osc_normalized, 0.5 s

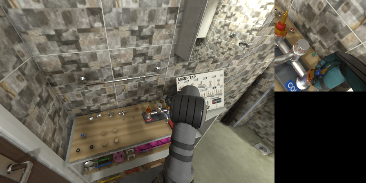R 486 -231 107, 0 1 -100, 99 15 0, 23, tips 12 22 104, 20 57 105, 6 58 105. Camera 22 136 668, 75 -21 -63, -27 -96 0

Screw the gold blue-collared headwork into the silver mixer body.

[0.005, 0.000, 0.001, -0.003, -0.010, -0.038, 0.79, 0.002, -0.023, 0.006, 0.002, 0.019, 0.000, 0.001, 0.006, 0.004]
